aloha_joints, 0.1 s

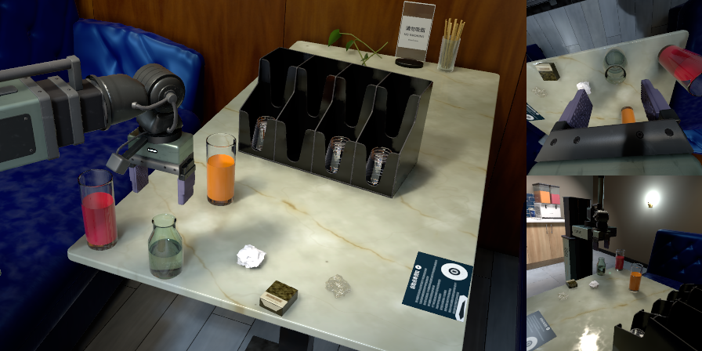R joints 31 21 21 0 -90 -31, 428 -230 187, 0 0 -100, 0 100 0, 77. Torso joints 650. Base. Camera -345 -692 752, 81 29 -51, 37 -93 5
[0.548, 0.021, 0.021, 0.002, -1.570, -0.548, 0.82, 0.650, 0.000, 0.000, 0.000]

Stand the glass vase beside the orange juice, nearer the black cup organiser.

[0.548, 0.021, 0.021, 0.002, -1.570, -0.548, 0.82, 0.625, 0.000, 0.000, 0.000]
